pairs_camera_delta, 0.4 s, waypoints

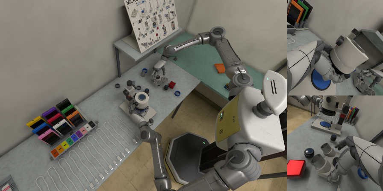R 132 -156 1225, 7 72 69, -83 43 -37, 104, tips 9 -10 133, 25 112 135, 7 113 136, -11 43 71. L -22 66 997, 26 -62 73, 96 28 -11, 86, tips 10 0 134, 26 -103 135, 7 -103 135, -11 -44 71. Base. Camera 995, 7 -55 -83

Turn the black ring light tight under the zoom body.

R: position x=+0 y=+0 z=+0 grip=-1 thumb thumb_x=+0 thumb_y=+0 thumb_z=+0 index index_x=+0 index_y=+0 index_z=+0 middle middle_x=+0 middle_y=+0 middle_z=+0 ring ring_x=+0 ring_y=+0 ring_z=+0 | L: position x=-1 y=+1 z=-1 rotation rx=-0.5 ry=+1.8 rz=+3.0 grip=-23 thumb thumb_x=+1 thumb_y=-6 thumb_z=+1 index index_x=+0 index_y=+9 index_z=+0 middle middle_x=+0 middle_y=+9 middle_z=+0 ring ring_x=+0 ring_y=-1 ring_z=+0 | base forward=+0 left=+0 turn_left=+0.0
